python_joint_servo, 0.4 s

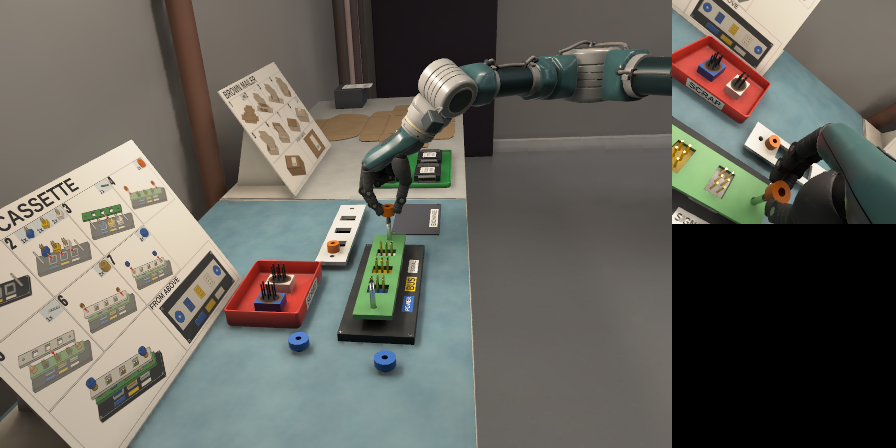R joints 78 63 -75 102 60 -69 46, 600 -276 956, 0 0 -100, 100 -8 0, 15, tips 15 30 125, 23 59 126, 6 61 126, -10 43 56, -22 42 51. Torso joints 655. Base. Camera 542 588 1325, 16 -90 -42, -99 -13 -9
arm.servo_j([1.363, 1.099, -1.310, 1.778, 1.040, -1.198, 0.803])
arm.gripper.move(0.015)
arm.move_thumb(0.015, 0.030, 0.125)
arm.move_index(0.023, 0.059, 0.126)
arm.move_middle(0.006, 0.061, 0.126)
arm.move_ring(-0.010, 0.043, 0.056)
arm.move_little(-0.022, 0.042, 0.051)
torso.move(0.655)
base.move(0.000, 0.000, 0.000)

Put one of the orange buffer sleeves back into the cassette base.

arm.servo_j([1.358, 1.097, -1.311, 1.776, 1.039, -1.193, 0.804])
arm.gripper.move(0.000)
arm.move_thumb(0.015, 0.043, 0.122)
arm.move_index(0.022, 0.054, 0.124)
arm.move_middle(0.006, 0.053, 0.123)
arm.move_ring(-0.010, 0.044, 0.055)
arm.move_little(-0.021, 0.041, 0.051)
